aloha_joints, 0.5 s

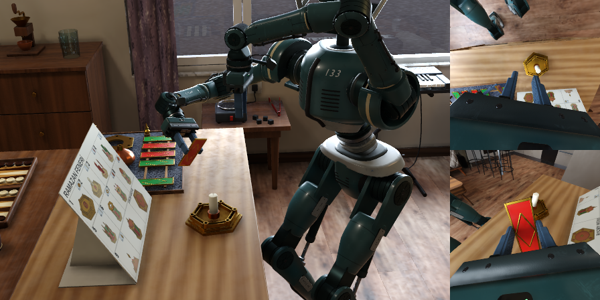R joints 30 60 -31 99 -58 70 91, 445 -209 138, 7 88 -46, 95 8 29, 45. L joints 146 3 -126 90 -30 74 8, 394 -12 314, -1 1 -100, 77 64 0, 30. Torso joints 344. Base. Camera 1233 1194 880, -49 -76 -42, -83 56 -3
[2.557, 0.049, -2.195, 1.569, -0.516, 1.289, 0.136, 0.27, 0.532, 1.043, -0.534, 1.721, -1.010, 1.220, 1.581, 0.41, 0.344, 0.000, 0.000, 0.000]

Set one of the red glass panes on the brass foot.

[2.378, -0.250, -2.109, 1.166, -0.541, 1.386, 0.941, 0.27, 0.326, 0.948, -0.447, 1.836, -0.706, 1.031, 1.689, 0.32, 0.344, 0.000, 0.000, 0.000]
